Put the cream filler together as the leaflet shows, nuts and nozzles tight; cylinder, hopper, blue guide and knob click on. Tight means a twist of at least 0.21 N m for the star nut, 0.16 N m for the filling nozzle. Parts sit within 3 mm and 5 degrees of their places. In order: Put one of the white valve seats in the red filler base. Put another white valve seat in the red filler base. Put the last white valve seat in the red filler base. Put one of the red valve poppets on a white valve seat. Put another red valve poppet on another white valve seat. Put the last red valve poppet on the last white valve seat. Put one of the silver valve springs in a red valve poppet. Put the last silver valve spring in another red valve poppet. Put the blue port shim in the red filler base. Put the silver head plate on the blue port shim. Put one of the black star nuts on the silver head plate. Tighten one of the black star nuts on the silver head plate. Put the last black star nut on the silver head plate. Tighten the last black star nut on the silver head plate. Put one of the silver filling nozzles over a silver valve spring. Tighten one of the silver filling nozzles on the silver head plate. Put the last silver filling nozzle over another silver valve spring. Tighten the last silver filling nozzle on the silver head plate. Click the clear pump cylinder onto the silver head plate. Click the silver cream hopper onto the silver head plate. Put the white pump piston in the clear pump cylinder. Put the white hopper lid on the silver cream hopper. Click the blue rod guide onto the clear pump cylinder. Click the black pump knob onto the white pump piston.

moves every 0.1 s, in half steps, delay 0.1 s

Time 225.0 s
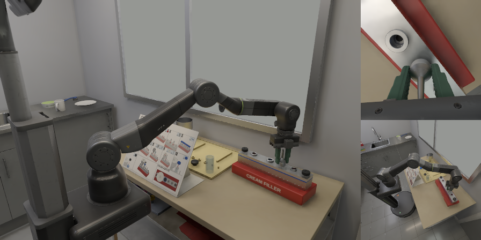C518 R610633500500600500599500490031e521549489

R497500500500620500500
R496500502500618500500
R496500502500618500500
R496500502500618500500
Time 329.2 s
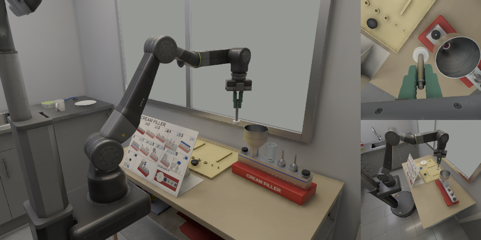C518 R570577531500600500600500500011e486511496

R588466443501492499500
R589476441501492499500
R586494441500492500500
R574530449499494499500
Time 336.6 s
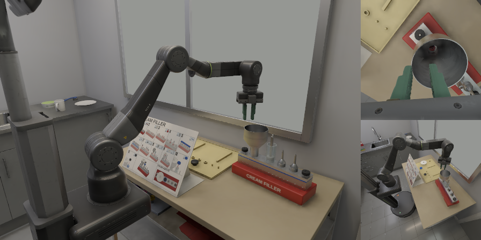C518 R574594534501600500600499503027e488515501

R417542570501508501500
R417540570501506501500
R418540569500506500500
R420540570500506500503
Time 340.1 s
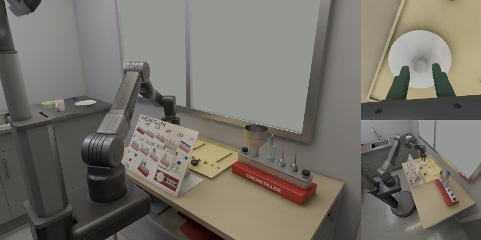C518 R483649616501600500597499477034e449536548

R499532499
R499528499
R500514497
hold
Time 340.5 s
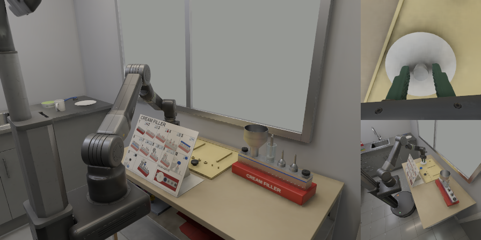C518 R482656616501600500597499477034e449540550

hold
R500498497500500500466
hold
hold
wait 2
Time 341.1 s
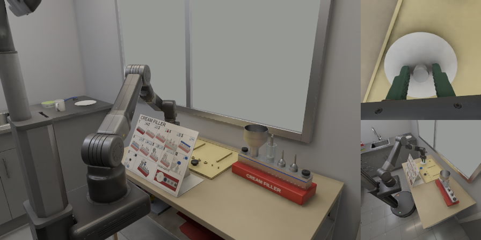C518 R482656616501600500597499477024e449540550

hold
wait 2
R500480497
R504458496
R521436481500502500500
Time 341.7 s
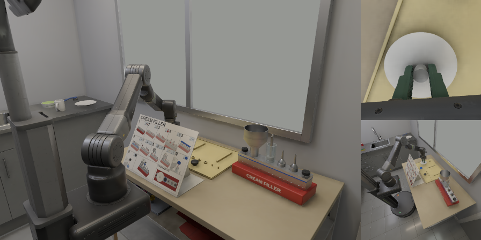C518 R482653616501600500597499477022e449537549

R541426462
R562430443500504500500
R575442433500504500500
R580448430499504501500
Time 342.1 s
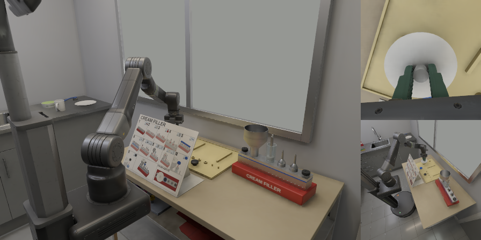C518 R492639607501600500597499475022e455527539

R580448430499504501500
R579448432500504500500
R577448430499504499500
R579448429499506499500
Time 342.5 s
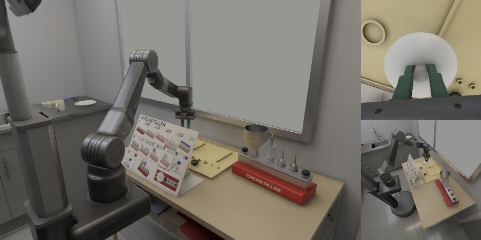C518 R510629593500600500596500472022e462520529

R580450430
R580450430500504500500
R580448430500504500500
R580448430500504500500
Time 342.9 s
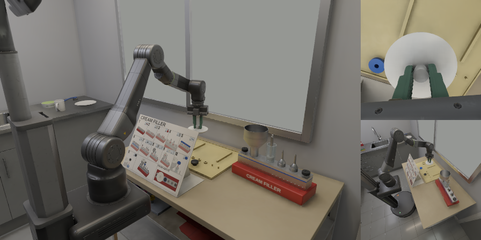C518 R527618578500600500595500469022e469515520

R579450432500504500500
R579450432499506499500
R577450430499506499500
R577448430
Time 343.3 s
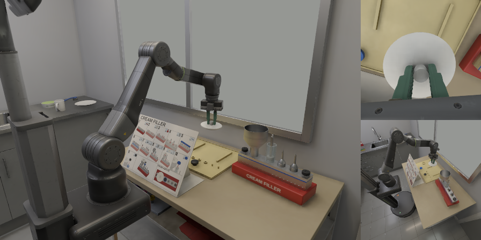C518 R544608564500600500594500465022e476513511

R580448430500504500500
R580450430500504500500
R579450432500504500500
R576450432499506499500
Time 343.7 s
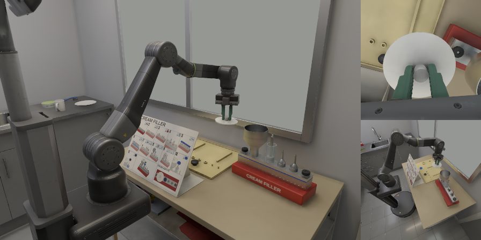C518 R561597549500600500593500463022e484514505

R577450430
R579454432501504499500
R579466432501504499500
R566504442500504500500
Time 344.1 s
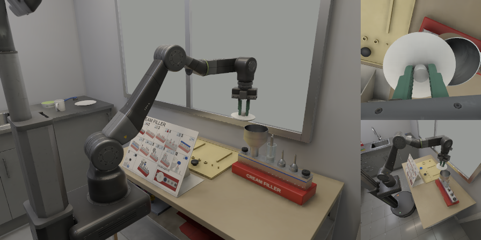C518 R579587534500600500591500460022e494519500

R547544456
R525554477499502499500
R507540493
R496520499
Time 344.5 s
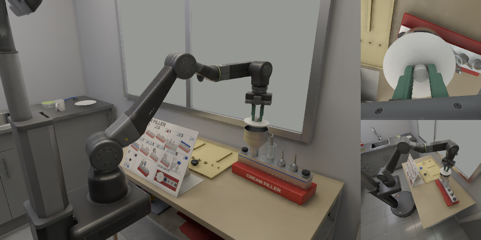C518 R588595526500600500591500458022e500524498

hold
hold
hold
hold
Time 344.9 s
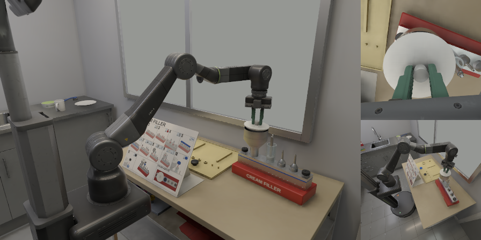C518 R588597526500600500591499458022e500524498

hold
R496498502
R494498503
hold
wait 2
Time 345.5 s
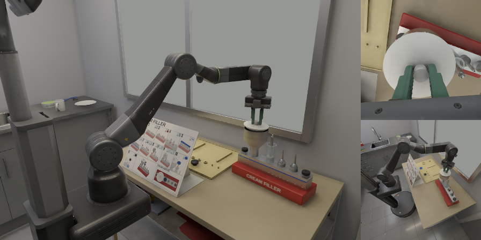C518 R587597527500600500591499458022e499524499

R499502499
R500508500
R500510500
R499508499
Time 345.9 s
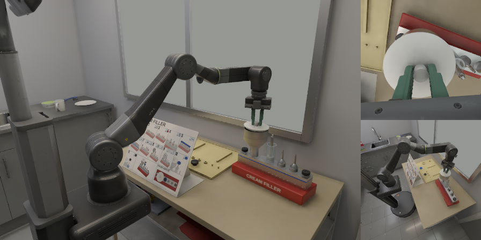C518 R588599527500600500591500458022e500525499

R497506497
R496506499500500500513
hold
hold
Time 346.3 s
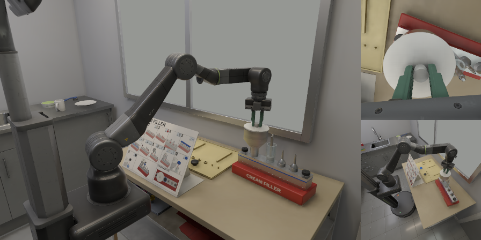C518 R588599527501600500591499458022e500525499

R497504500
hold
hold
hold
R496480499
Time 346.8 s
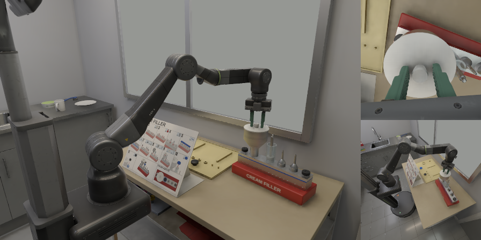C518 R588600527500600500591500458035e500525499

R494462500
R485438507500494500500
R469432515500484500503
R443466528500468500500
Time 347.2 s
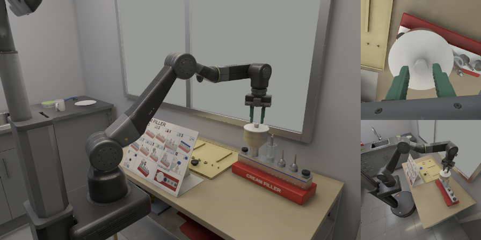C518 R586591528500600500592500461035e497522498

R418512540500454500506
R406542546500448500500
R406548546500448500500
R409550546500450500500
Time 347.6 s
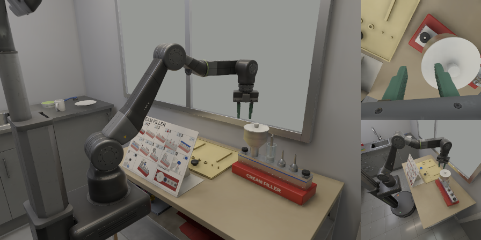C518 R569594536500600500600500493041e485513500

R411550545500450500505
R411550545500450500500
R411550545500450500500
R409550543500450500500
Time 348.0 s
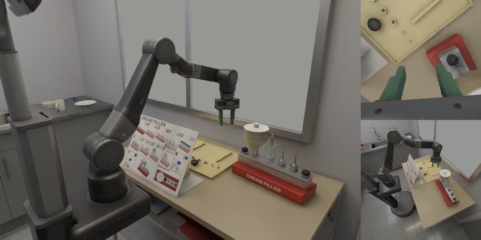C518 R551605546501600500595499530046e476509504

R409550543500450500505
R411550545501448501500
R411550545501448501500
R411550545500450500500
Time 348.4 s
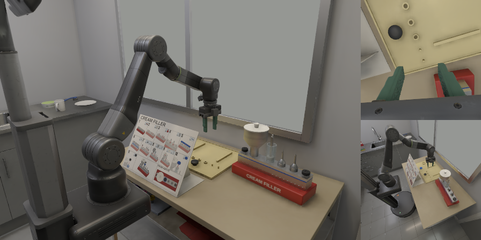C518 R532617556501600500577499564051e468508509

R411550545500450500505
R412550543500450500500
R412550543500450500500
R411550545500450500500
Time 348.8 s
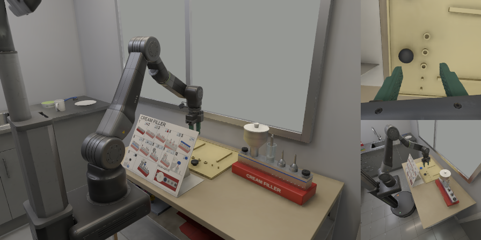C518 R513628566501600500548500588056e461510517

R412552543501450501505
R412552543501450501500
R415554540500452500500
R430564533500460500500
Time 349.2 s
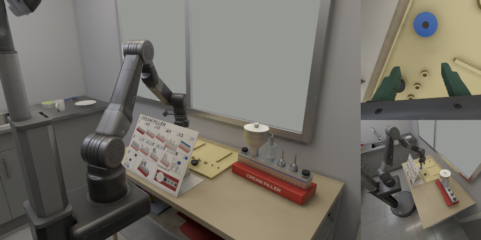C518 R494639576501600500513500599061e454514526

R451572522501472501500
R475560512501484501500
R492540503
R497518497
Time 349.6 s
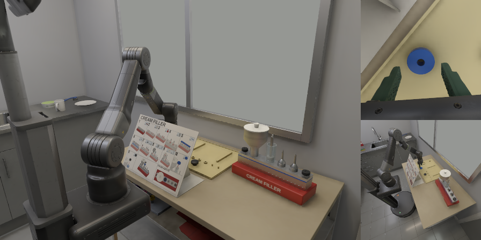C518 R485653580501600500494500600061e452521535

hold
hold
hold
hold
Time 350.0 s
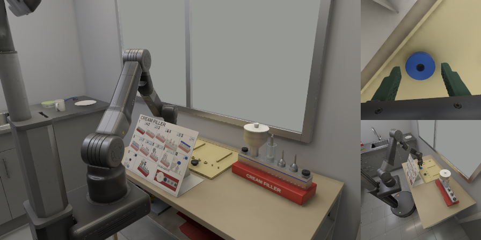C518 R485654580500600500494500600061e452521535

hold
R503498497
hold
R501498496
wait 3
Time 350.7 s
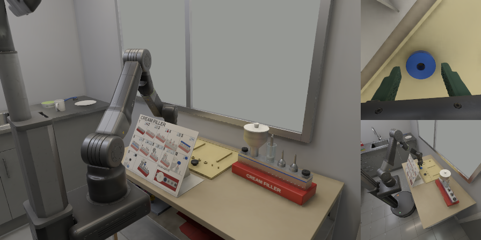C518 R485654580500600500494500600061e453521535

R500510497
R500522497
R501528499
R500522500
R500512497
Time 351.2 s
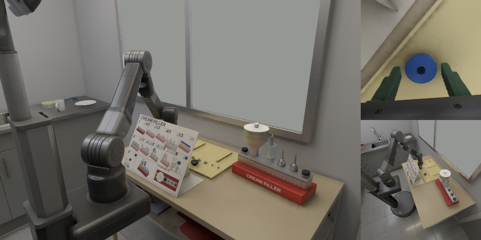C518 R485659580500600500494500600061e454525538

hold
R500500497
R500498497500500500460
R500498497500500500460
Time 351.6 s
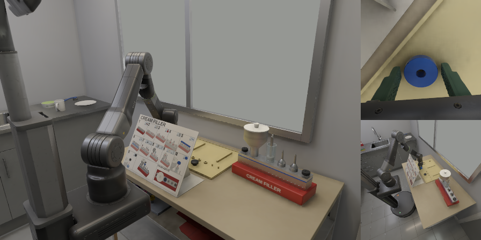C518 R485660580500600500494500600061e454525538

R500498497500500500460
R499498499500500500460
R499498499500500500490
R500498497500500500490
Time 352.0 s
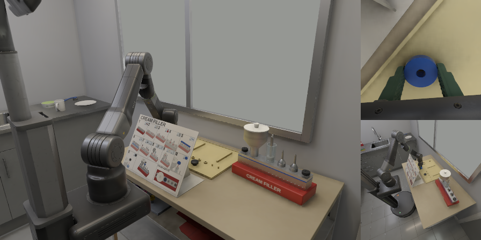C518 R485660580500600500494500600048e454525538

R500498497500500500490
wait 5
R500480497
R504460496
R522436485501504501500
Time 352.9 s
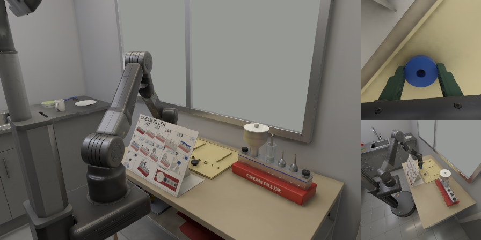C518 R485656580501600500494500600048e453522536

R545424471500508500500
R565426457500512500500
R578436450500514500500
R585440448500516500500
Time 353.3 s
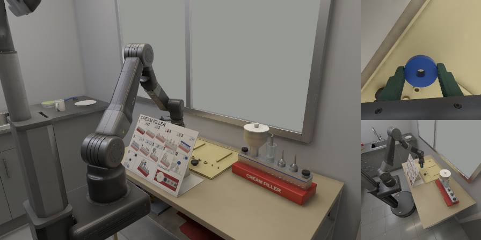C518 R498641572500600500502500600048e458514525

R586440447500516500500
R585440446500516500500
R585440446499516499500
R585440448499516499500
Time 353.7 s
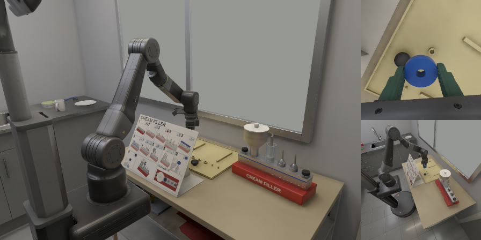C518 R517629561500600500514500599048e464509514

R585442448499516499500
R584442447500516500500
R584440447500516500500
R584440447500516500500
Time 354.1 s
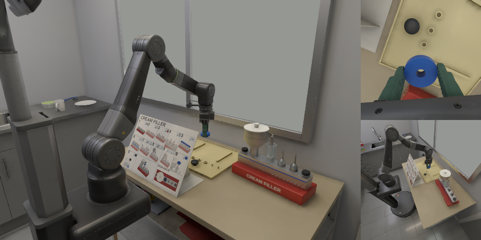C518 R535616550500600500526500597048e471507506

R584442447499516499500
R584442447499516499500
R585442448500516500500
R585442448500516500500
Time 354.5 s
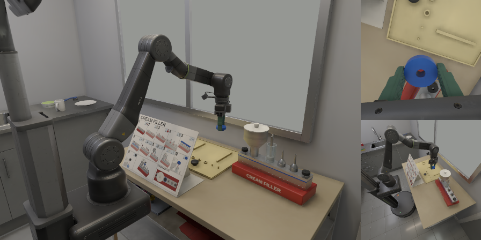C518 R553604539500600500537500593048e478508500

R584442447500516500500
R584440447499516499500
R584440447499516499500
R584440450500516500500
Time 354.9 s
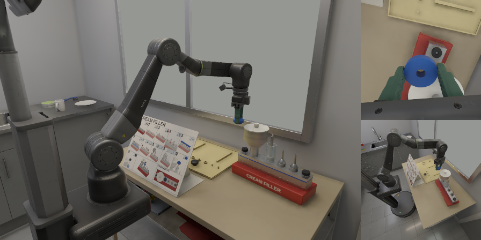C518 R572591528500600500548500588048e487512496

R582442448500516500500
R584446447501516499500
R586458447501516499500
R582496448500516500500
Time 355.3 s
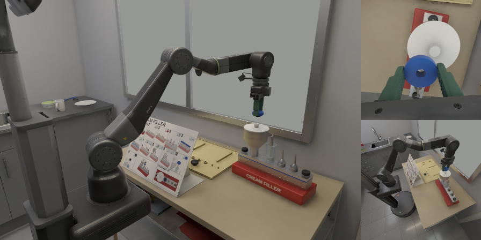C518 R590580516500600501558500581048e500522493

R572538456499514499500
R546574472499508499500
R520586488
R501572499
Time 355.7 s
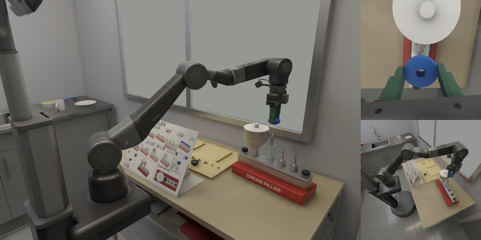C518 R602593510500600500564500577048e510533492

R497544500
R496520499
hold
R496498502
